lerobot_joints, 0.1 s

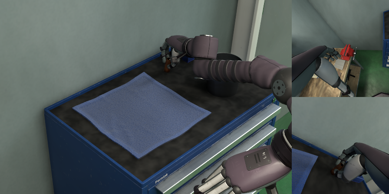R joints 59 47 3 52 -79 7 69, 505 -966 1002, 21 -36 -91, 45 -79 42, 13, tips 15 27 139, 21 55 140, 4 57 140, -12 50 136, -27 53 121. L joints -11 8 42 95 132 -74 -123, 411 -51 1264, 0 0 -100, -100 0 0, 114, tips 15 24 137, 21 -109 141, 4 -109 141, -13 -110 136, -28 -111 118. Torso joints 539. Camera 584 535 1916, 0 -81 -58, -100 -1 2
{"right_j1.pos": 58.9, "right_j2.pos": 47.4, "right_j3.pos": 2.5, "right_j4.pos": 51.6, "right_j5.pos": -79.5, "right_j6.pos": 6.9, "right_j7.pos": 68.9, "right_grip.pos": 12, "right_thumb_x.pos": 15.4, "right_thumb_y.pos": 27.3, "right_thumb_z.pos": 139.3, "right_index_x.pos": 21.4, "right_index_y.pos": 54.6, "right_index_z.pos": 140.1, "right_middle_x.pos": 3.6, "right_middle_y.pos": 56.6, "right_middle_z.pos": 140.4, "right_ring_x.pos": -12.5, "right_ring_y.pos": 50.3, "right_ring_z.pos": 136.0, "right_little_x.pos": -27.2, "right_little_y.pos": 52.8, "right_little_z.pos": 120.8, "left_j1.pos": -10.7, "left_j2.pos": 7.8, "left_j3.pos": 41.9, "left_j4.pos": 94.8, "left_j5.pos": 132.5, "left_j6.pos": -74.0, "left_j7.pos": -123.3, "left_grip.pos": 100, "left_thumb_x.pos": 15.0, "left_thumb_y.pos": 24.4, "left_thumb_z.pos": 137.4, "left_index_x.pos": 21.1, "left_index_y.pos": -109.3, "left_index_z.pos": 140.6, "left_middle_x.pos": 4.0, "left_middle_y.pos": -109.3, "left_middle_z.pos": 140.5, "left_ring_x.pos": -12.6, "left_ring_y.pos": -110.0, "left_ring_z.pos": 135.9, "left_little_x.pos": -28.1, "left_little_y.pos": -111.1, "left_little_z.pos": 118.1, "t1.pos": 538.7}

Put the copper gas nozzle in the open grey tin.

{"right_j1.pos": 58.5, "right_j2.pos": 47.2, "right_j3.pos": 1.6, "right_j4.pos": 51.9, "right_j5.pos": -79.8, "right_j6.pos": 6.5, "right_j7.pos": 69.9, "right_grip.pos": 0, "right_thumb_x.pos": 16.1, "right_thumb_y.pos": 36.4, "right_thumb_z.pos": 137.1, "right_index_x.pos": 20.8, "right_index_y.pos": 49.7, "right_index_z.pos": 138.4, "right_middle_x.pos": 3.9, "right_middle_y.pos": 52.0, "right_middle_z.pos": 138.6, "right_ring_x.pos": -12.5, "right_ring_y.pos": 50.2, "right_ring_z.pos": 136.1, "right_little_x.pos": -27.2, "right_little_y.pos": 52.7, "right_little_z.pos": 120.9, "left_j1.pos": -10.7, "left_j2.pos": 7.8, "left_j3.pos": 41.9, "left_j4.pos": 94.8, "left_j5.pos": 132.5, "left_j6.pos": -73.9, "left_j7.pos": -123.3, "left_grip.pos": 100, "left_thumb_x.pos": 15.0, "left_thumb_y.pos": 24.4, "left_thumb_z.pos": 137.4, "left_index_x.pos": 21.1, "left_index_y.pos": -109.3, "left_index_z.pos": 140.6, "left_middle_x.pos": 4.0, "left_middle_y.pos": -109.3, "left_middle_z.pos": 140.5, "left_ring_x.pos": -12.6, "left_ring_y.pos": -110.0, "left_ring_z.pos": 135.9, "left_little_x.pos": -28.1, "left_little_y.pos": -111.1, "left_little_z.pos": 118.1, "t1.pos": 538.7}
